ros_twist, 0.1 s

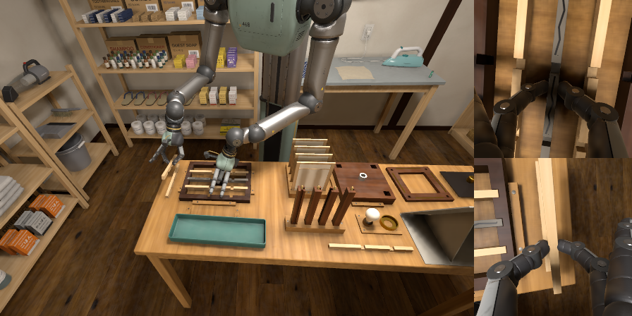R 562 -177 85, 42 6 -91, 51 -84 18, 5, tips 0 -12 144, 23 84 143, 0 11 146, -23 81 144. L 482 24 26, 30 -25 -92, -81 -57 -10, 8, tips 0 14 146, 23 -100 132, 0 -12 147, -23 -100 132. Base. Camera 961 526 794, -57 -46 -69, -60 80 -4

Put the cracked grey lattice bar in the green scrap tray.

right_twist: {linear: {x: 0.000, y: 0.000, z: 0.000}, angular: {x: 0.00, y: 0.00, z: 0.00}}
right_gripper: {position: 0.000}
right_thumb: {thumb_x: 0.000, thumb_y: 0.000, thumb_z: 0.000}
right_index: {index_x: 0.000, index_y: 0.000, index_z: 0.000}
right_middle: {middle_x: 0.000, middle_y: 0.000, middle_z: 0.000}
right_ring: {ring_x: 0.000, ring_y: 0.000, ring_z: 0.000}
left_twist: {linear: {x: 0.000, y: 0.000, z: 0.000}, angular: {x: 0.00, y: 0.00, z: 0.00}}
left_gripper: {position: 0.000}
left_thumb: {thumb_x: 0.000, thumb_y: -0.054, thumb_z: -0.042}
left_index: {index_x: 0.000, index_y: 0.027, index_z: 0.024}
left_middle: {middle_x: 0.000, middle_y: 0.076, middle_z: -0.070}
left_ring: {ring_x: 0.000, ring_y: 0.027, ring_z: 0.024}
cmd_vel: {linear: {x: 0.000, y: 0.000}, angular: {z: 0.00}}
